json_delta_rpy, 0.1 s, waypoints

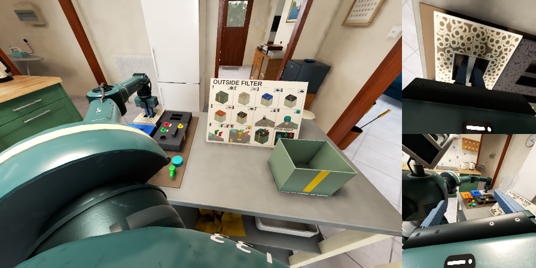R 332 -125 423, -36 93 -7, 86 36 36, 110. L 321 760 39, 0 0 -100, 64 -76 0, 12. Base. Head 48 39. Camera 87 65 455, 52 58 -63, 74 -67 0

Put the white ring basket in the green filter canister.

{"right": {"position": {"x": -0.6, "y": -1.1, "z": -0.7}, "rotation": {"roll": 0.1, "pitch": 0.0, "yaw": 0.0}}, "left": {"position": {"x": -0.8, "y": -13.6, "z": 40.4}, "rotation": {"roll": 0.1, "pitch": -0.1, "yaw": 0.6}, "grip": 0.00}, "base": {"forward": 0.3, "left": 0.1, "turn_left": 0.0}, "head": {"pan": -0.2, "tilt": 0.0}}
